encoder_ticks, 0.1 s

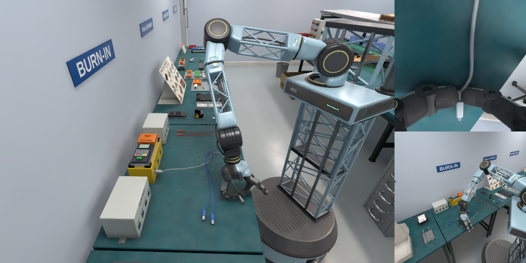R joints 38 78 51 117 -85 37 -101, 567 118 6, -8 25 -97, -98 18 12, 2, tips 0 -14 157, 30 111 168, 0 11 160, -30 111 168. Torso joints 658. Base. Camera 990 620 756, -35 -76 -55, -90 43 -2
2483,2933,2623,3380,1086,2469,900,2,0,-14,157,30,111,168,0,11,160,-30,111,168,658,0,0,2048

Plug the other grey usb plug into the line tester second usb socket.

2490,2934,2621,3382,1083,2463,896,0,0,-14,157,30,110,168,0,8,159,-30,110,168,657,0,0,2048
